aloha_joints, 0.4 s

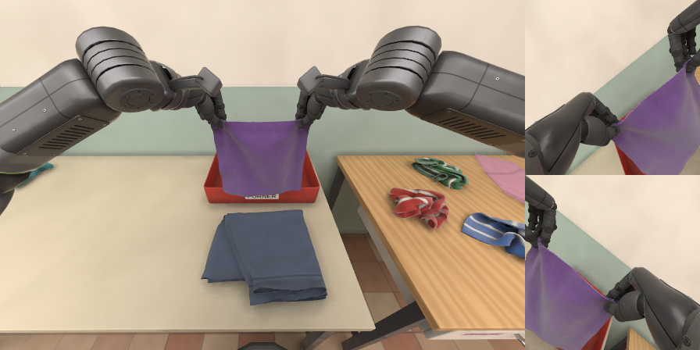R joints 117 44 -82 111 62 -68 62, 541 -96 368, 40 17 -90, 88 22 43, 0, tips 16 37 125, 21 52 126, 2 47 125, -13 47 122, -27 49 109. L joints 105 43 -67 112 59 -76 56, 541 104 367, 40 -17 -90, -88 21 -43, 0, tips 15 -41 124, 21 -51 126, 4 -49 125, -13 -47 121, -28 -49 109. Torso joints 241. Base. Head 0 34. Camera 125 0 540, 77 0 -64, 0 -100 0
[1.827, 0.744, -1.167, 1.951, 1.022, -1.325, 0.984, 0.00, 0.015, -0.041, 0.124, 0.021, -0.051, 0.126, 0.004, -0.049, 0.125, -0.013, -0.047, 0.121, -0.028, -0.049, 0.109, 2.035, 0.766, -1.429, 1.943, 1.089, -1.183, 1.082, 0.00, 0.016, 0.037, 0.125, 0.021, 0.052, 0.126, 0.002, 0.047, 0.125, -0.013, 0.047, 0.122, -0.027, 0.049, 0.109, 0.241, 0.000, 0.000, 0.000, -0.001, 0.601]

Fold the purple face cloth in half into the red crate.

[1.793, 0.690, -1.180, 1.811, 0.946, -1.236, 0.924, 0.00, 0.020, -0.074, 0.106, 0.019, -0.030, 0.116, 0.005, -0.040, 0.120, -0.013, -0.048, 0.121, -0.028, -0.049, 0.109, 1.987, 0.713, -1.434, 1.798, 1.028, -1.101, 1.019, 0.00, 0.019, 0.073, 0.107, 0.019, 0.029, 0.116, 0.005, 0.038, 0.120, -0.013, 0.048, 0.122, -0.027, 0.049, 0.109, 0.241, 0.000, 0.000, 0.000, -0.002, 0.601]
